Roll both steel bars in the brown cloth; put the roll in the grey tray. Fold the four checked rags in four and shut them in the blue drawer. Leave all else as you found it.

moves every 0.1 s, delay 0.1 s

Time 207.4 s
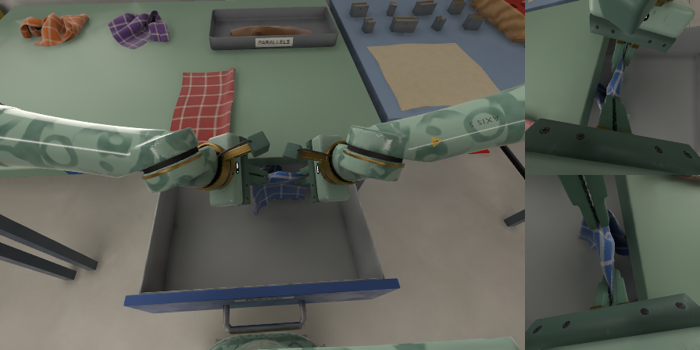C556 R521613322467587536493460591005e605536299 L503605317553576537506540409003e402548293 E497556

hold
R500499500
hold
hold
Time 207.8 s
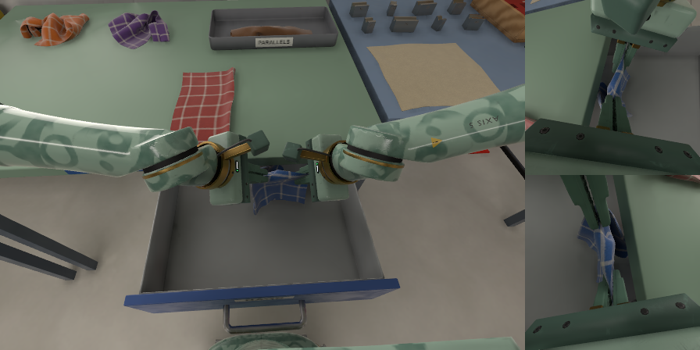C556 R521613323467587536493459591005e605536299 L503604318553576538507541409003e402548293 E497556

hold
hold
hold
hold
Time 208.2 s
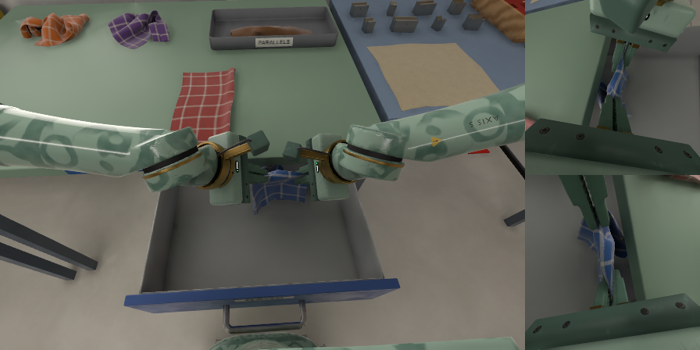C556 R521613323467587537493459591005e605536299 L503604318553576538507541409003e402548293 E497556

hold
hold
hold
hold
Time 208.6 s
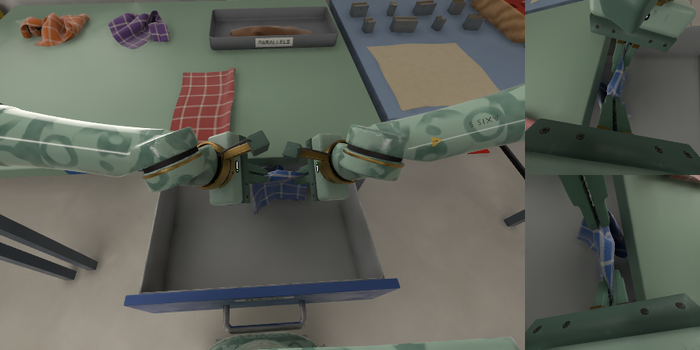C556 R521613323467587536493459591005e605536299 L503604318553576538507541409003e402548293 E497556

hold
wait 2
R500500499
R500503500 L500503500
R500507500 L500507500499501500500
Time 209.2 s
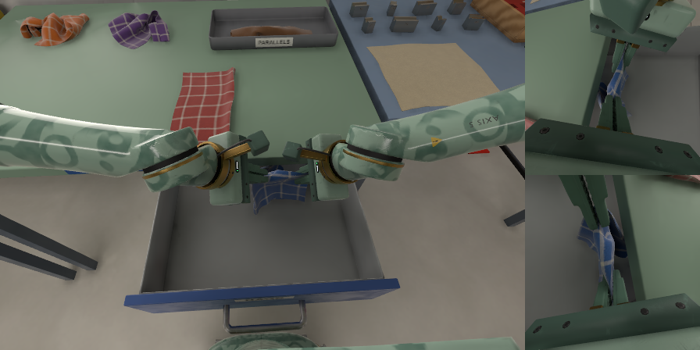C556 R521613323467587537493459591005e605536299 L503604318553576538507541409003e402548293 E497556

R500510500499500500500 L499511500
R500513500 L499513500
R501513499499500500500 L500513499499500500500
R501512497499500501500 L501513497
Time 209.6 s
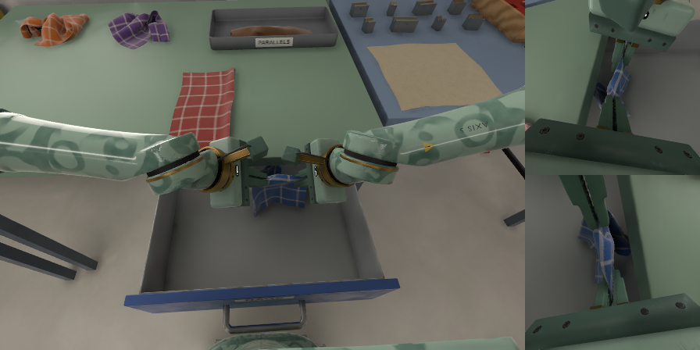C556 R521617323467587536493460592005e604539299 L502609318554576536506540408003e402551293 E497556

R502509493498501501500 L502509493499500500500
R503506489498501500500 L502506489498500500500
R503504487498500499500 L503504488498500500500e503499502
R503503487498500500500 L503504488498500500500e503500502
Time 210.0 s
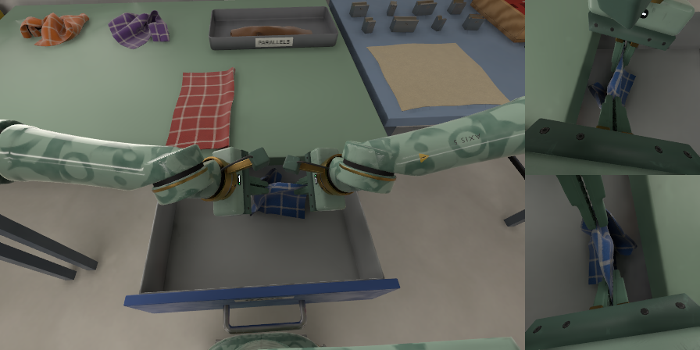C556 R522621320467588533494463593005e605542299 L503613315554577534506537407003e403554292 E497556

R503504487498500500500 L503503488497500500500
R503504487497500500500 L503503487497500500500
R504504487497500500500 L504504488497500500500
R504504487497500500500 L504504488497500500500
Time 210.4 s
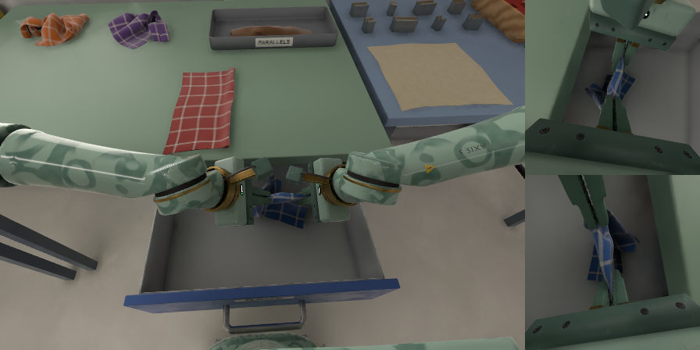C556 R523623315467589530494466594005e606543298 L504615310554578531506534406003e404554293 E497556

R505505487497500499500 L504504488497500500500
R504504487496499499500 L504504488497500500500
R504504488496499500500e502499498 L504504488496500500500
R504504488497500500500e502500498 L504504488496500500500
